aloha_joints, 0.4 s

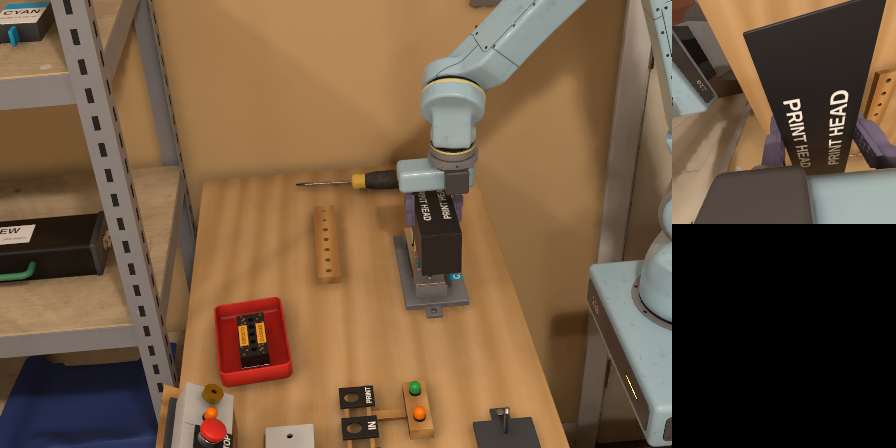R joints 32 11 27 127 -20 50 -103, 413 -45 996, 0 1 -100, 100 0 0, 55. Torso joints 496. Base. Camera 592 1047 1755, -1 -82 -57, -100 5 -7
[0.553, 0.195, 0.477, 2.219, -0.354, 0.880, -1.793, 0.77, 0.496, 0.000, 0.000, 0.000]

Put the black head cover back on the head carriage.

[0.599, 0.274, 0.426, 2.206, -0.382, 0.806, -1.832, 0.64, 0.496, 0.000, 0.000, 0.000]
